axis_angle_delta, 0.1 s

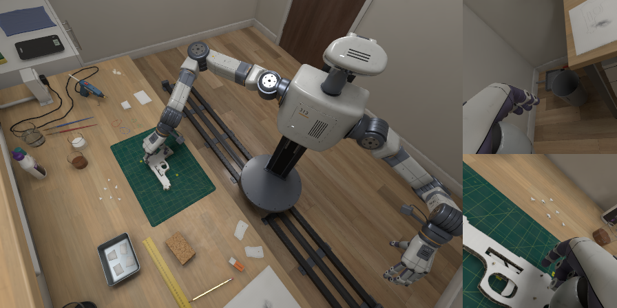R 493 -526 45, 0 0 -100, 92 -39 0, 47, tips 17 7 119, 14 94 123, 6 44 74, -10 41 66, -22 39 59. L 445 439 190, 0 0 -100, -100 0 0, 96, tips 15 12 123, 21 -106 124, 4 -106 125, -13 -107 122, -28 -104 102. Base. Camera 838 -64 948, -51 -17 -84, -49 87 12

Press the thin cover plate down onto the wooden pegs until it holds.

right position: -3.3 0.2 4.0; rotation: 0.90 0.06 0.43 0.1; gripper: 7.0; thumb: -0.1 -1.8 0.5; index: 0.1 1.0 0.1; middle: 0.0 0.0 -0.1; ring: 0.0 0.0 0.0; little: 0.0 0.0 0.0
left position: 0.0 0.0 0.0
base: 0.0 0.0 0.0
